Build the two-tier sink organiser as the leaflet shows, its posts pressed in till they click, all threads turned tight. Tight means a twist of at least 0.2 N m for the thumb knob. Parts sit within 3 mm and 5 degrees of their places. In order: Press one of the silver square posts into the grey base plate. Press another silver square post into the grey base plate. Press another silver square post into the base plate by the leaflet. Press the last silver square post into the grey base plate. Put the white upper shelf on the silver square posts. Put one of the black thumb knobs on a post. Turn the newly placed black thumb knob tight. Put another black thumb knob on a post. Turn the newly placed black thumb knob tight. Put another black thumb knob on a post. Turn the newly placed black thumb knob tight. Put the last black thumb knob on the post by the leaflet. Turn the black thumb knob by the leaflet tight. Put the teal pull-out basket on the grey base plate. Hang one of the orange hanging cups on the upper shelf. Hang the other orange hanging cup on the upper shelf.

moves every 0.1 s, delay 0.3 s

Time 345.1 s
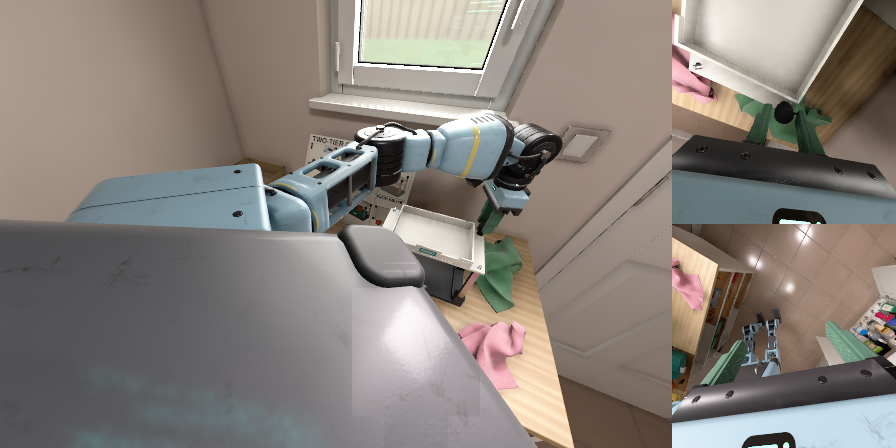C542 R584536180500600500529500404110e564515114 L597602358500600500502500600033e520549354 E572542

L500500500500444500500
L500500500500444500500
L500501500500445501500
L500500500500445501500e500498500
L500500500500444500500
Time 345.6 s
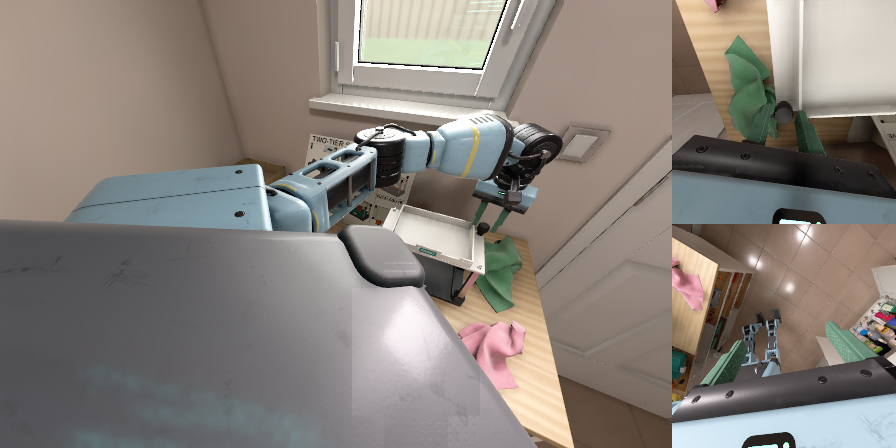C542 R584536180500600500529500404110e564515114 L597602358500600500415500552033e520550354 E572542

L500500500500444500500
L500499500499445500500
L500500500499445500500
L500500500500444501500
L500500500500447501500
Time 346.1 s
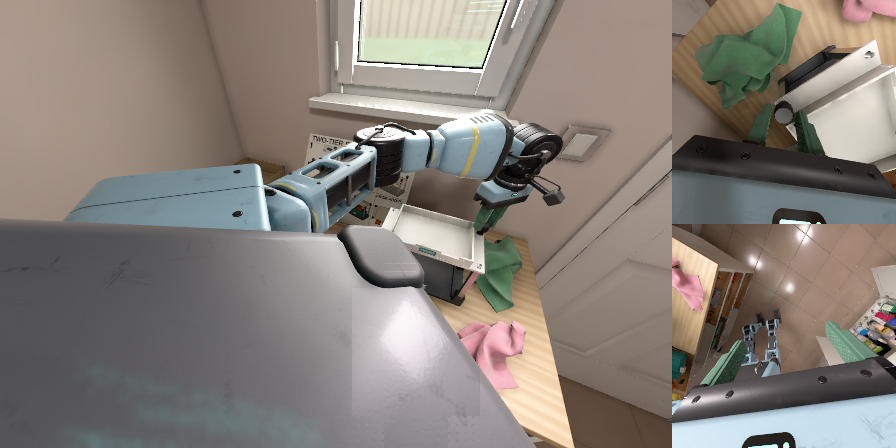C542 R583535180500600500529500404110e564515114 L597601358500600500412500453033e520550354 E572542

L500500500500468500500
L499501500500489500500
hold
L500500500500500500481
hold
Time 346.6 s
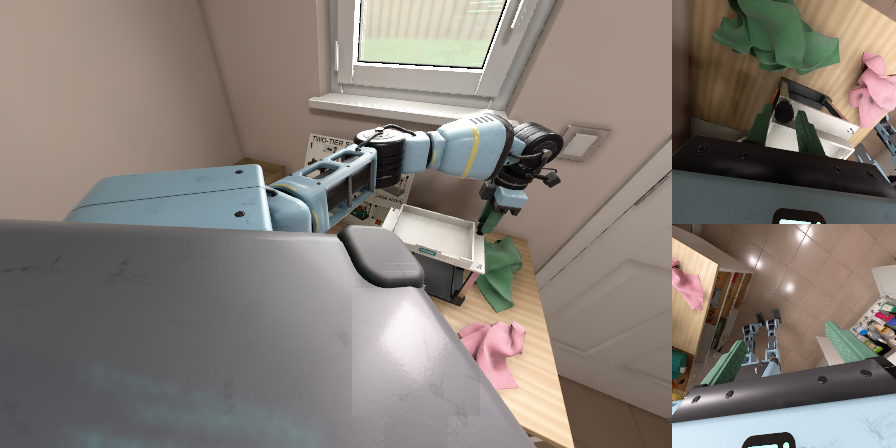C542 R583535180500600500529500404110e564515114 L597601358500600500473500404033e520550354 E572542

hold
hold
L500500500500504500500
L500500500500523500500
L500500500500544500500
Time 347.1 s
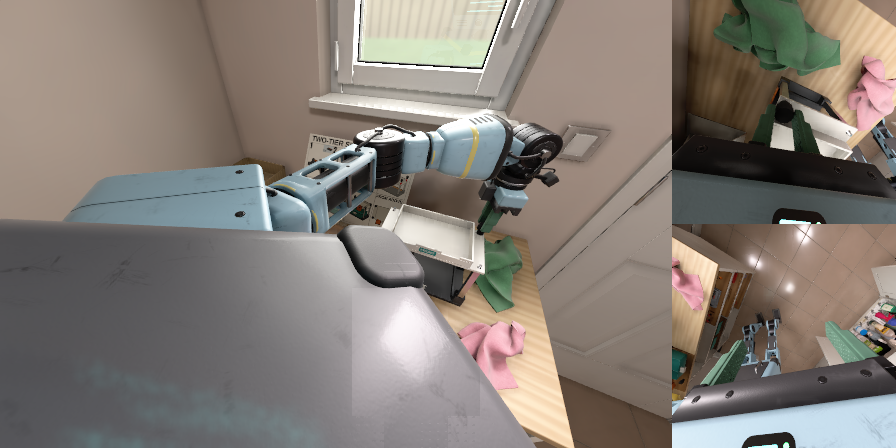C542 R583535180500600500529500404110e564515114 L596602358500600500474500403024e520550354 E572542

L500500500500554500500
L500500500500555500500
L500500500500555499500e498496501
L500500500500556499500
L500500500500556500500
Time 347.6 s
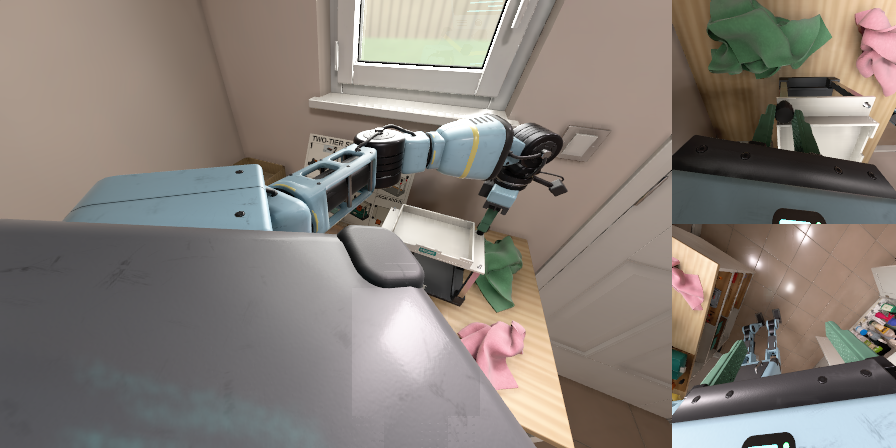C542 R583535180500600500529500404110e564515114 L597602358500600500421500439024e520550354 E572542

L500500499500556499500
L500500500500556499500
L500500500500556499500
L499500500500555499500
L499500500500556499500
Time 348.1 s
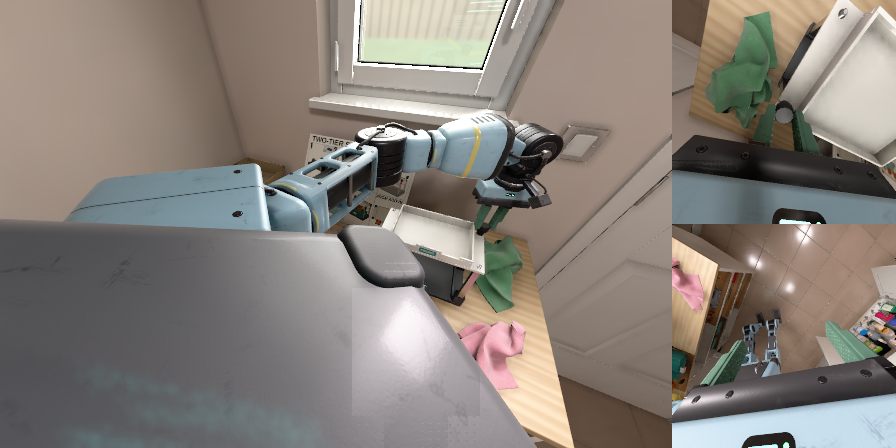C542 R584536180500600500529500404110e564515114 L597602358500600500407500538024e520549354 E572542

L499500500500556500500
L499500500500556500500
L499500500500556500500
L499500500500556500500
L499500500500555500500
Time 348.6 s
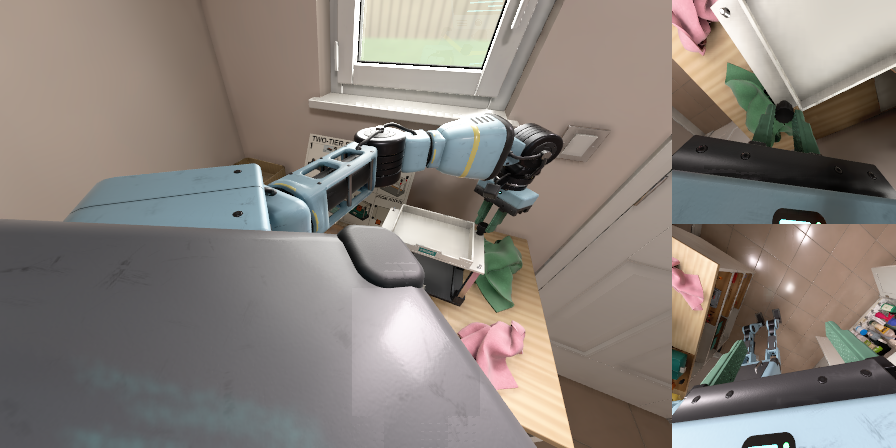C542 R584536180500600500529500404110e564515114 L597602358500600500486500599024e520549354 E572542

L499500501500556500500
L499500501500556500500
L499500501500556500500
L499500501500556500500e500496500
L499500501500555500500
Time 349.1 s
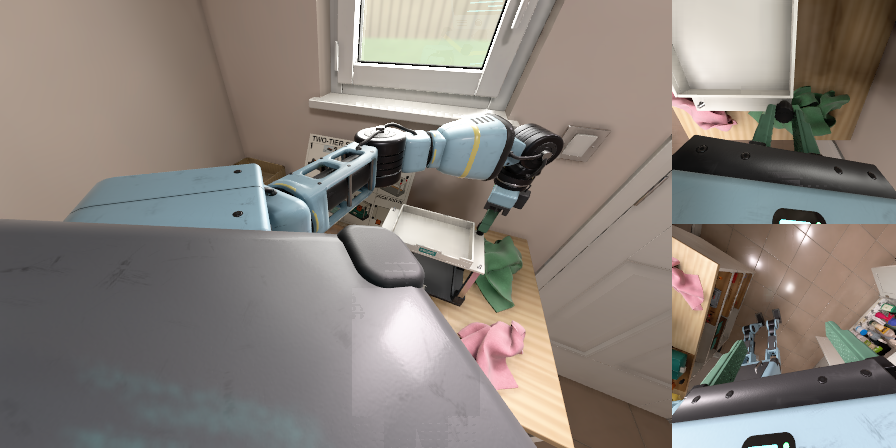C542 R584536180500600500529500404110e564515114 L597602358500600500578500562024e520550354 E572542

L499500501500555499500
L500500501500556499500
L500500501500556500500
L500500501500556499500
L500500501500556499500
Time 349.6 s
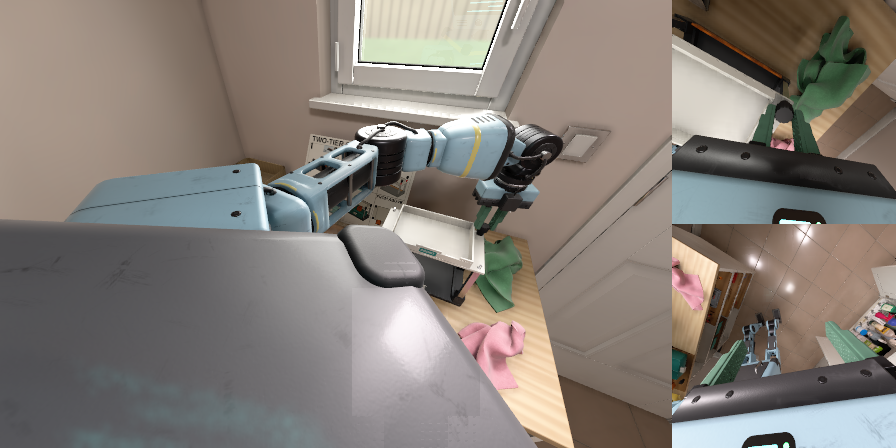C542 R584536180500600500529500404110e564515114 L597602358500600500593500464024e520549354 E572542

L500500501500552500500
L500500500500533500500
hold
hold
hold
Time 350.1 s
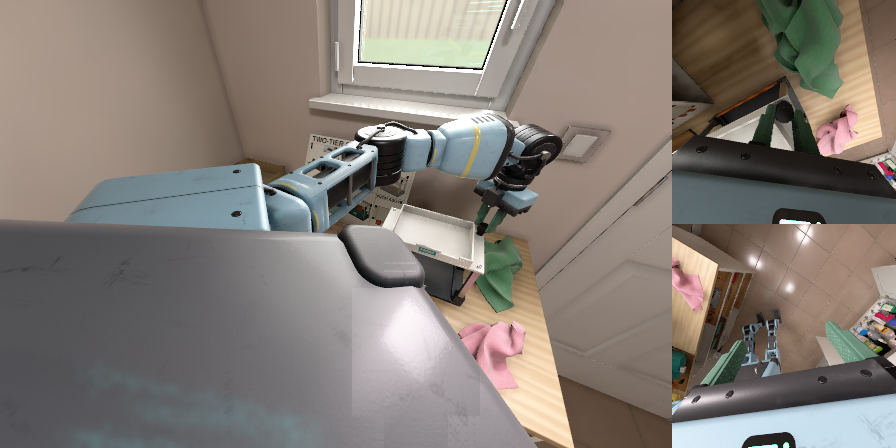C542 R584536180500600500529500404110e564515114 L597602358499600500522500402024e520549354 E572542

L500500500500500500510
L500500500500500500508
hold
hold
L500499500500489500500
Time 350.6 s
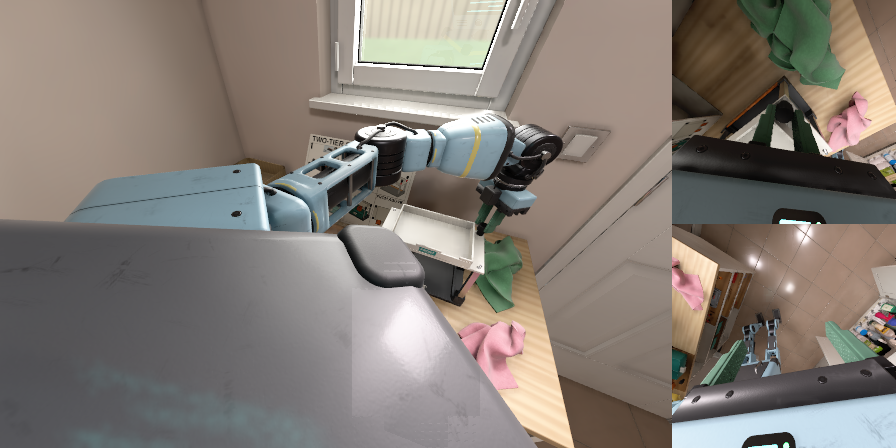C542 R584536180500600500529500404110e564515114 L597602358500600500518500402032e520549354 E572542

L500499500500468500500
L500499500500453500500
L500500500500448500500
L500500500500448500500
L500500500500448500500e499497501
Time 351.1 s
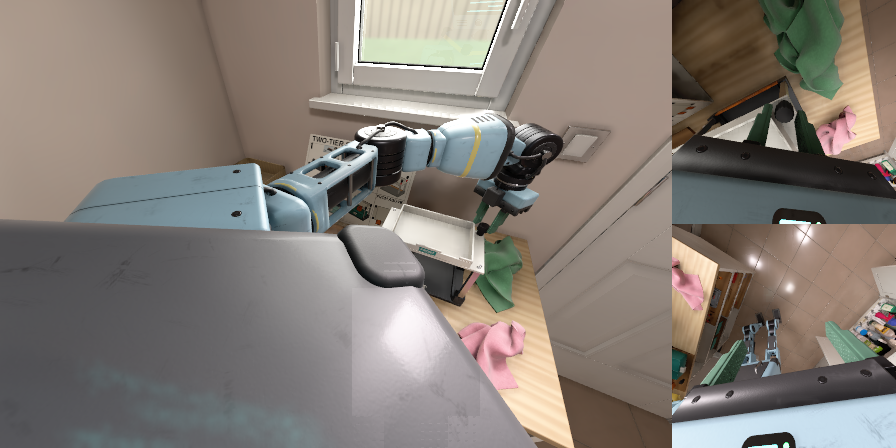C542 R584536180500600500529500404110e564515114 L597602358500600500556500417032e520549354 E572542

L500500500500448500500
L500499500499447500500
L500499500499447500500
L500501500500448500500
L500501500500448500500
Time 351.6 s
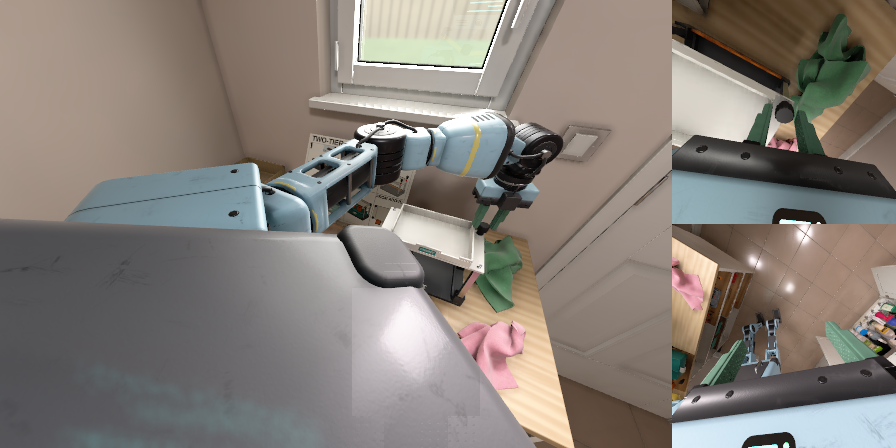C542 R583535180500600500529500404110e564515114 L597601358500600500600500499032e520548354 E572542

L500500500500447500500
L500500500500448501500
L500500499500448501500
L500500500500459500500
L500500500500480500500
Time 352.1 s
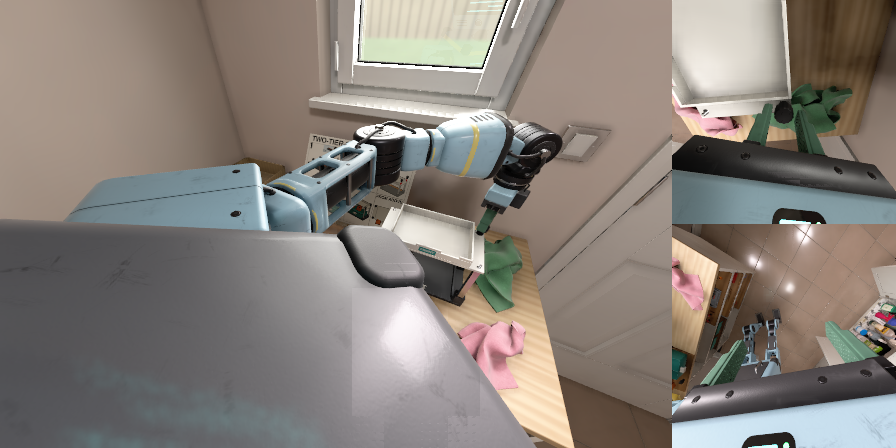C542 R583535180500600500529500404110e564515114 L596601358500600500557500582032e520549354 E572542

hold
hold
L500500500500500500467
hold
hold
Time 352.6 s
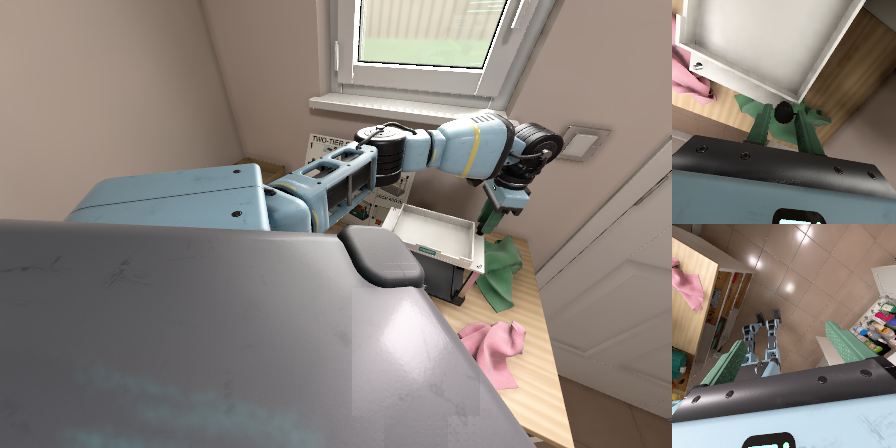C542 R583535180500600500529500404110e564515114 L596602358499600500523500597032e520549354 E572542

hold
L500500500500511499500
L500500500500530499500
L500500500500544500500
L500500500500548500500
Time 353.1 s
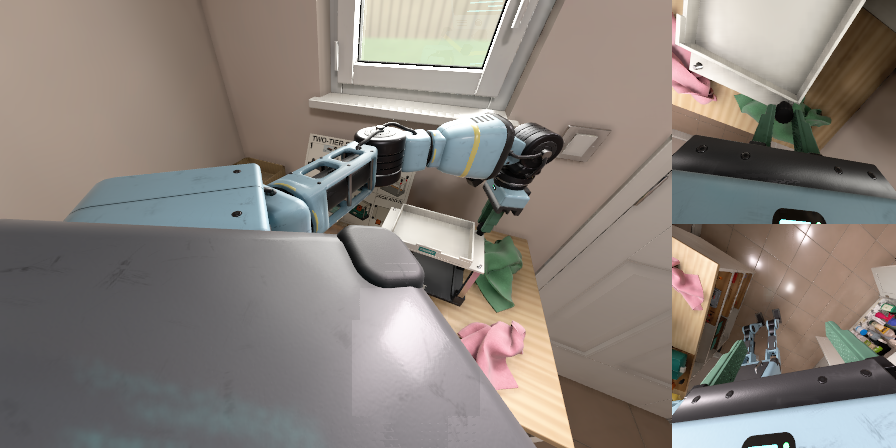C542 R583535180500600500529500404110e564515114 L596602358500600500528500596024e520549354 E572542

L500500500500548500500
L500500500500548500500
L500500500500548499500
L500500500500548499500e499496501
L500500500500549499500
